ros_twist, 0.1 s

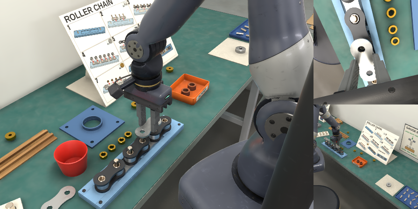R 337 143 85, -1 0 -100, 91 41 -1, 28. Base. Camera -181 417 593, 69 -40 -61, -50 -87 0

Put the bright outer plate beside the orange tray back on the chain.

twist: {linear: {x: 0.005, y: 0.001, z: -0.018}, angular: {x: 0.00, y: 0.00, z: 0.00}}
gripper: {position: 0.019}
cmd_vel: {linear: {x: 0.000, y: 0.000}, angular: {z: 0.00}}
